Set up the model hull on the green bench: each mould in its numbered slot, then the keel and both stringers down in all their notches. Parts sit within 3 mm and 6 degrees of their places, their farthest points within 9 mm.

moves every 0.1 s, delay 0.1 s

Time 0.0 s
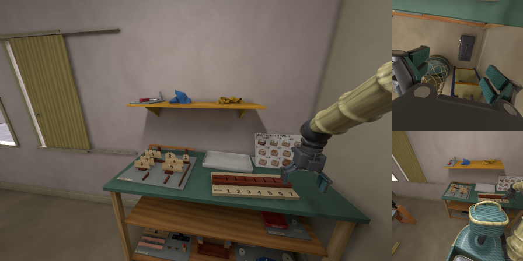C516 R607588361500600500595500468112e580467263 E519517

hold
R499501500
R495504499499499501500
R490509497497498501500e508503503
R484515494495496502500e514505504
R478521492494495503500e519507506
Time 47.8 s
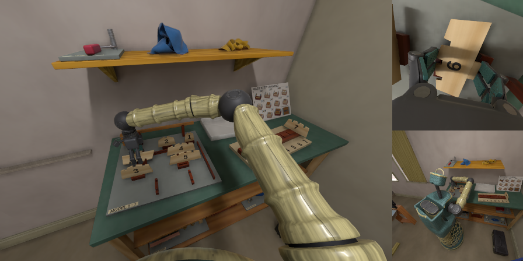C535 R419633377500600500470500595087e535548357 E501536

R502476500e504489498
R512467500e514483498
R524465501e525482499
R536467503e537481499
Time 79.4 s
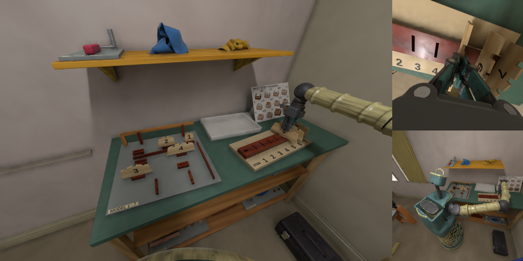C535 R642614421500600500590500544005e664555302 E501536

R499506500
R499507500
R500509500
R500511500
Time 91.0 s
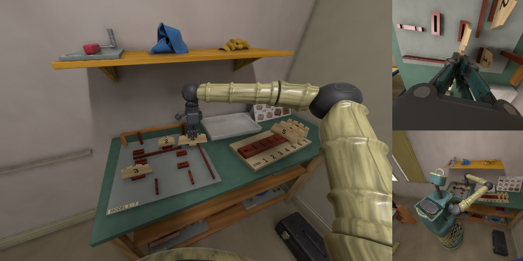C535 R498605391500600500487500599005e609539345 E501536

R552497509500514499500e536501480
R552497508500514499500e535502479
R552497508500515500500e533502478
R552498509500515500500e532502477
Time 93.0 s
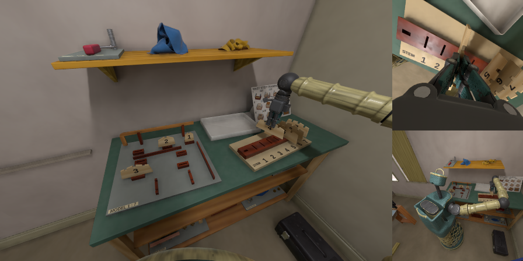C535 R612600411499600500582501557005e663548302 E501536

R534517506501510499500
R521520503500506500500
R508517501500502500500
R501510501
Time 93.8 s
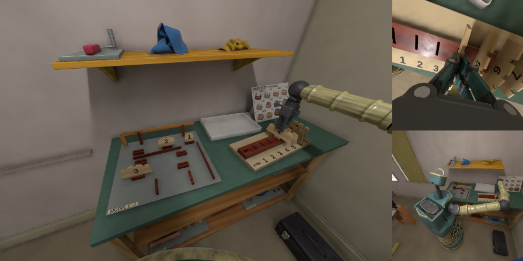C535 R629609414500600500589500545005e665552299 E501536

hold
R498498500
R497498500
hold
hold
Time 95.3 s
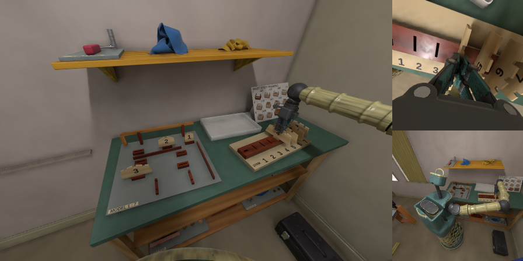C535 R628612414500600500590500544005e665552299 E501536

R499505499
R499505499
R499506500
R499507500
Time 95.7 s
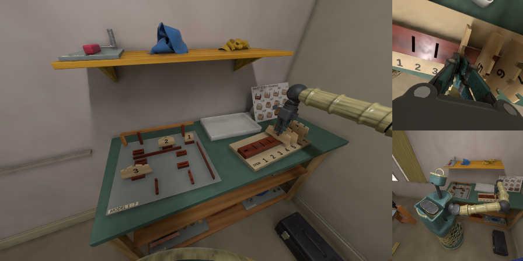C535 R628614414500600500590500544005e666553299 E501536

R499507499
R499506499
R499508499
R499510500
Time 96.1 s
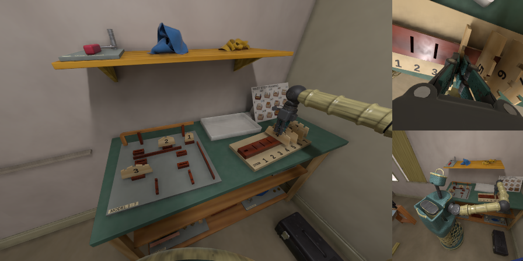C535 R628615415500600500590500544005e666554300 E501536

R500512500
R500513500
R500501501500500500500
hold
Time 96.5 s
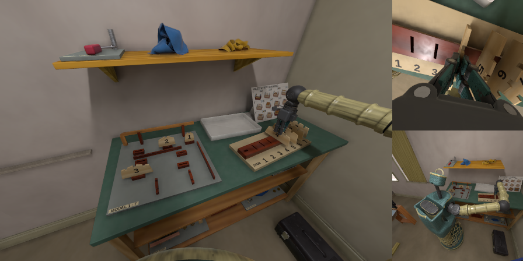C535 R628615415500600500590500544005e666554300 E501536

hold
hold
R499501500500500500500
hold
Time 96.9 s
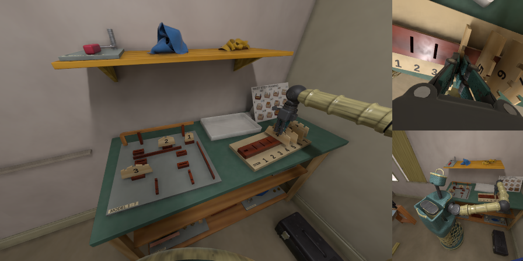C535 R628615415500600500590500544005e666553300 E501536

R500500500500500500500
hold
hold
R499500500
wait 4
R500499500500500500510
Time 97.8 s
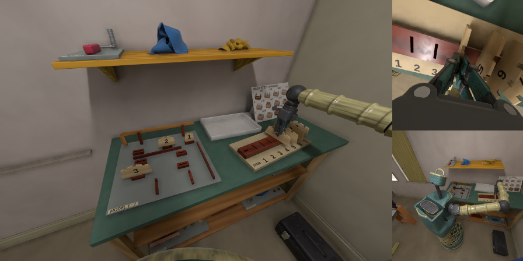C535 R628615414500600500590500544005e665553300 E501536

hold
R499500500500500500521
hold
hold
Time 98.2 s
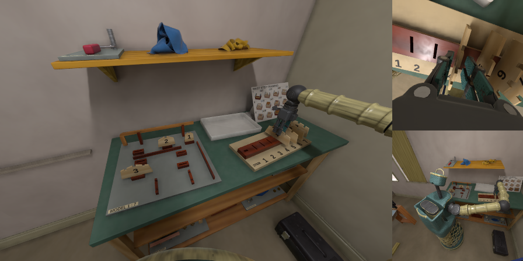C535 R628615414500600500590500544030e665553300 E501536

R499492499
R499480499
R493472497500498500500
R484469495500496500500
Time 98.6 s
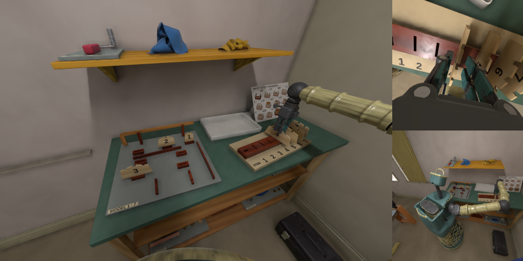C535 R628610414500600500590500544030e665552299 E501536

R470474491500494500500e497491501
R458481486500492500500e497494502
R449490483500490500500e496495504
R446495483499489500506e494494507
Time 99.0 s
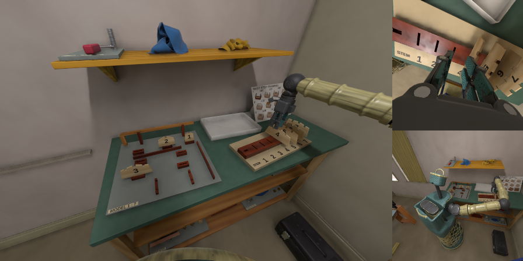C535 R614600409500600501585500553030e664547299 E501536

R446498483499489500500e493495509
R446500483500489500500e492494510
R446501482500489500500e490494512
R446500482499489501500e488494514
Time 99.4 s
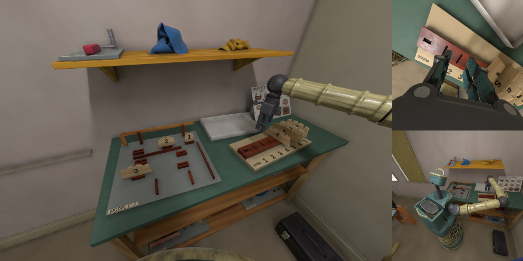C535 R591599402501600501575499567036e661545303 E501536

R445500483499489501500e486494516
R446501483500489501500e485493517
R446501482500489500500e483492518
R446501482500489500500e481493520
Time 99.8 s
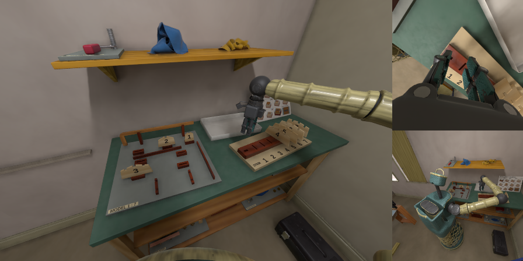C535 R568600394500600500563500578036e655542309 E501536

R445501483500489501500e479493521
R446500483499489501500e477492522
R446501482499489500500e474492523
R447501483500489500500e473493523
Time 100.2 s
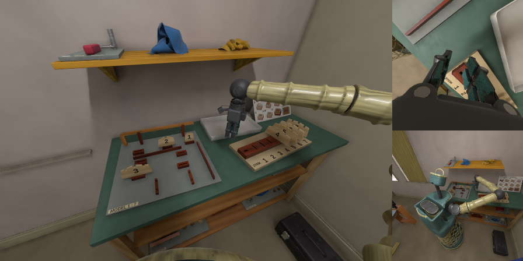C535 R544600386501600500549500587036e646538319 E501536

R446501483500489501500e471493523
R446500483500489501500e469492523
R446500482500489501500e466493523
R446500483500489501500e464494523
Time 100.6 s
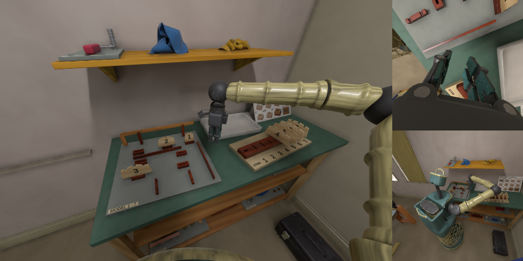C535 R521600378500600500533500594036e632535329 E501536

R447501483500490500500e462494523
R447501483500489500500e459494522
R446500483500489501500e458496521
R446500483500489501500e457497520
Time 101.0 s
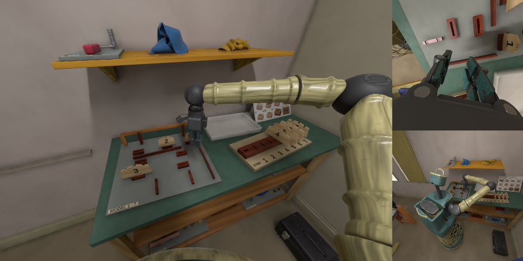C535 R497601371501600500517499599036e615531339 E501536

R447501483500489500500e455495518
R447501482500489500500e454497517
R446500482500489501500e453499515
R447500482500490501500e452499513
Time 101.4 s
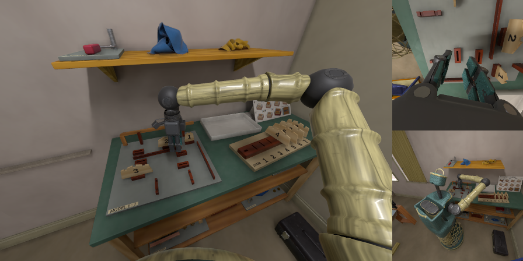C535 R474601363501600500501500600036e595530347 E501536

R448500483500490500500e451499511
R446500483500489500500e449500510
R446503483500489501500e450503508
R447505483500489501500e450505506
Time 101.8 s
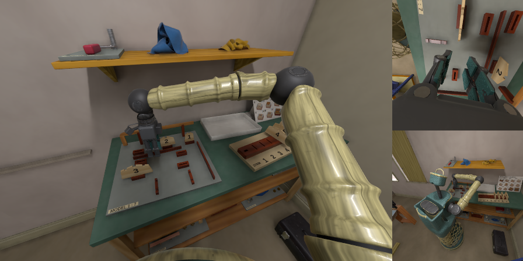C535 R451601355501600500484500599036e573529352 E501536

R453510484500490501500e453508505
R458517486500492501500e458511504
R470521490500494501500e470513504
R485521495e484511503
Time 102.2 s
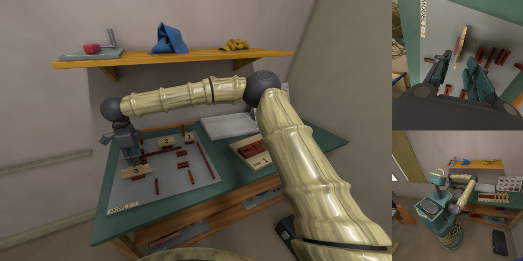C535 R431607348501600500471500596036e552532354 E501536

R496515499501499501500e495507502
hold
R500501500500500500500
hold
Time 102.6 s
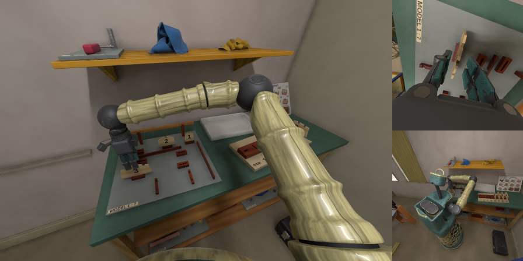C535 R429612348500600501469499595036e547535355 E501536

R500500500
hold
R501499500
R502500500
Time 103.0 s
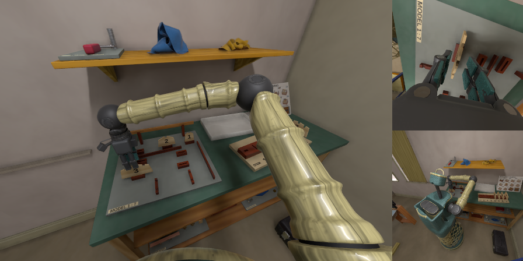C535 R429612348500600500469500595036e547535355 E501536

hold
hold
hold
hold
R500502500
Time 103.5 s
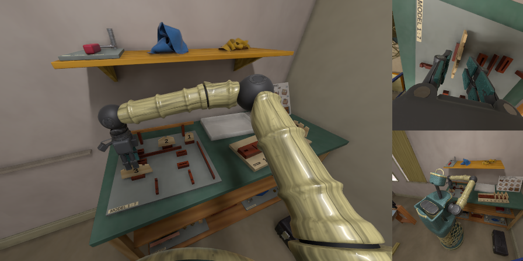C535 R429612348500600500469500595036e548535355 E501536

R499504500
R499505500
R500505500
R500505500
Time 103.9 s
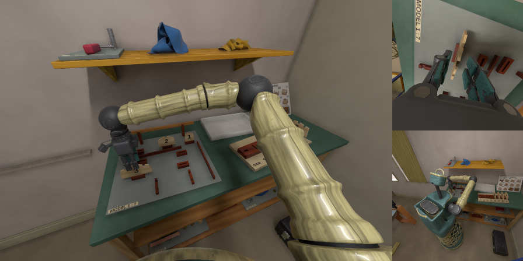C535 R429614348500600500469500595036e548536355 E501536

R500505500
R500506500
R500506500
R500505500
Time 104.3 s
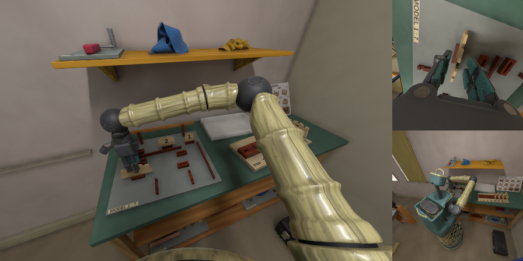C535 R429616348500600500469500595036e547537355 E501536

R500505500e501506502
R500506500
R500506500
R500505499
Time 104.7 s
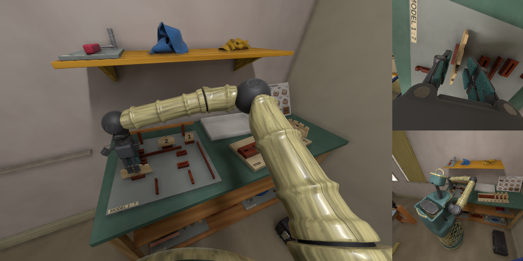C535 R429619348500600500469500595036e547539356 E501536

R500504499
R500503500
hold
hold
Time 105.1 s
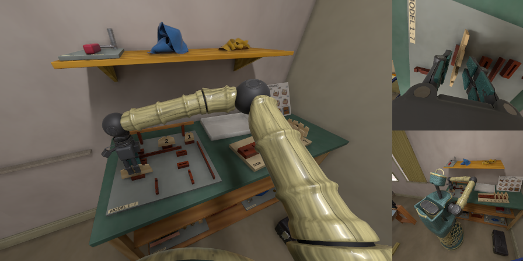C535 R429620348500600500469500595036e547539356 E501536

R500499499500500500464
hold
R500500500
hold
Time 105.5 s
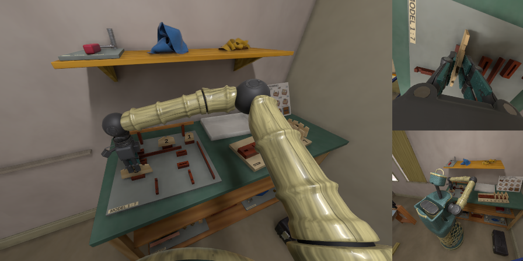C535 R429620348500600500469500595006e547539356 E501536

hold
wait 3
R500489500
R502477500e506491498
R510470503500502500500e514488497
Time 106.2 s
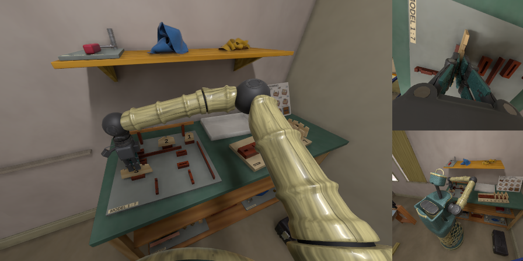C536 R429619348500600500469500595005e547538355 E501536

R522472507500505500500e524486496
R536477511500508500500e537486496
R546483514500510500500e547489495
R552490516499511500500e551493494
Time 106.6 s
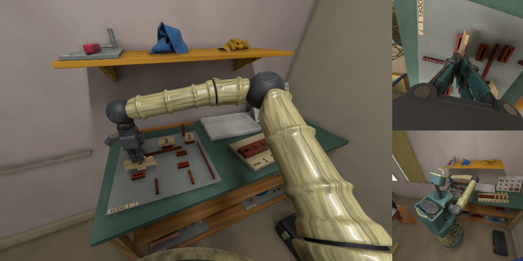C535 R438607351500600501476499597005e558533354 E501536

R553495516499511499500e551496493
R553497516500512499500e550497491
R553499516500512499500e550499489
R553498516500511499500e549499487
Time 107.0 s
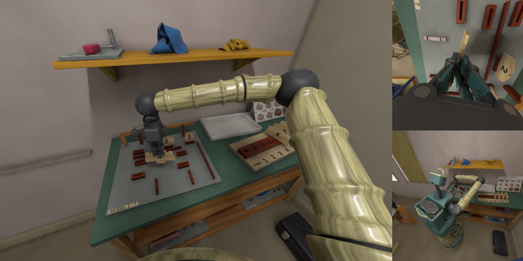C535 R461604358500600500493500600005e580530351 E501536

R552498516500511500500e548499485
R552498516500512500500e547502484
R552498516500512499500e545503483
R552498516500511499500e543503481
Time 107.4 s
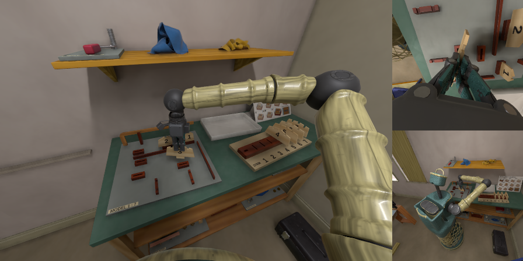C535 R484604365499600500511500599005e602531345 E501536

R551498516500511499500e542503480
R552497516500512499500e541503478
R552497516500512500500e539504477
R552498516500511500500e537506477
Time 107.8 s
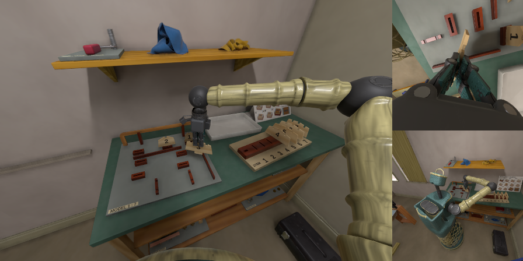C535 R507603373500600500528500596005e621533336 E501536

R552498516500511499500e534506477
R552497516500512499500e532506476
R552497516500512499500e531507476
R552497516500511500500e528506476
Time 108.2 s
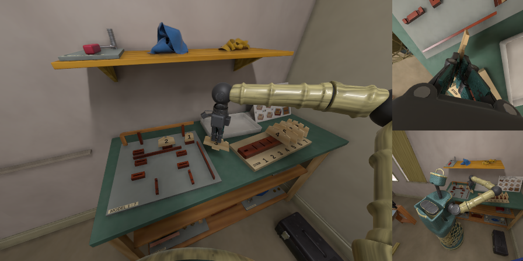C535 R529602380500600500544500590005e637535326 E501536

R551498516500511500500e526506477
R551498516500512499500e524507478
R552497516500512499500e522506478
R551497516500511499500e520507479
